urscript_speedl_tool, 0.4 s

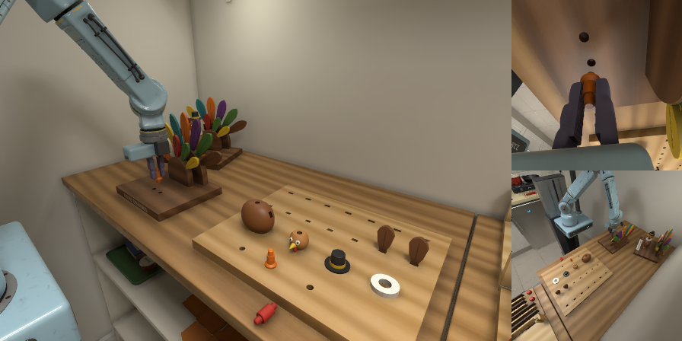R -265 283 691, 0 100 -1, 67 0 74, 13. Base. Camera 363, -1 38 93, 100 1 0

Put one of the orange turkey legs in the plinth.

speedl(in_tool([0.068, 0.000, 0.038, 0.00, 0.00, 0.00]), a=5)
rq_move(255)
set_base([0.000, 0.000, 0.000])
